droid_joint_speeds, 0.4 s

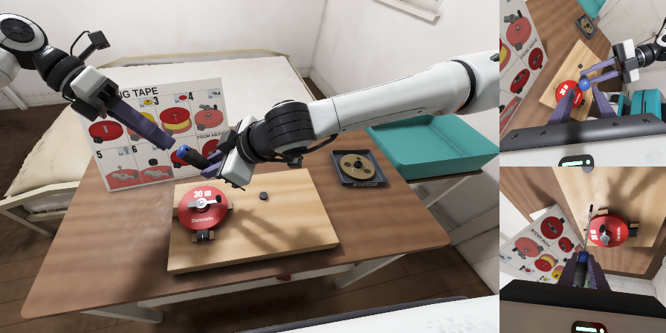R joints 98 31 -108 118 -124 42 36, 471 40 970, 42 54 -73, -89 42 -20, 27. L joints 80 42 -71 76 123 -89 -10, 495 127 1039, -23 -66 -72, -63 -46 63, 46. Torso joints 382. Base. Head -8 50. Camera 146 -11 1347, 64 -9 -77, -14 -99 0

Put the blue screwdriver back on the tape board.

[0.24, 0.02, -0.16, -0.21, 1.12, -0.23, -1.43, 1.00, -0.03, 0.35, 0.12, -0.07, 0.06, -0.32, -0.26, 0.64, 0.000, 0.000, 0.000, 0.000, 0.00, 0.00]
